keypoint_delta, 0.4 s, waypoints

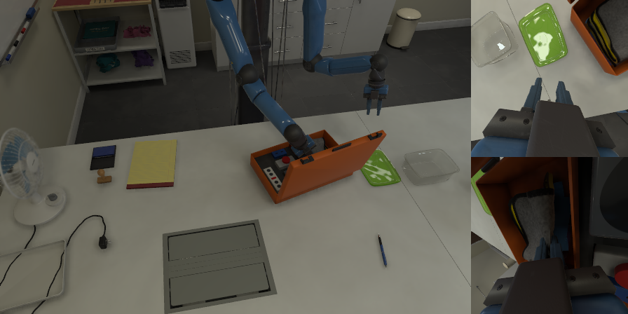R 344 1114 1027, 50 84 22, -77 54 -33, 9. L 624 960 1155, 11 95 -29, -89 22 39, 31. Base. Camera 1182, 0 74 67, 100 0 0

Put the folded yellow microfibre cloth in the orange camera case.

R500500500510493504491506496 L500500500500500500500500501 B500500500
